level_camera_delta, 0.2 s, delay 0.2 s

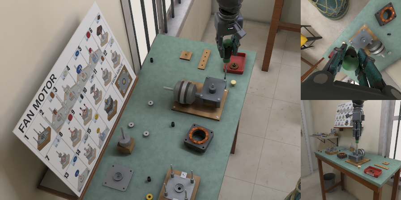R 166 1022 950, 3 100 -1, -99 2 -13, 31. Camera 1278, -8 80 59, 100 9 0

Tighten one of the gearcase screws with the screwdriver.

R501499501500402500489
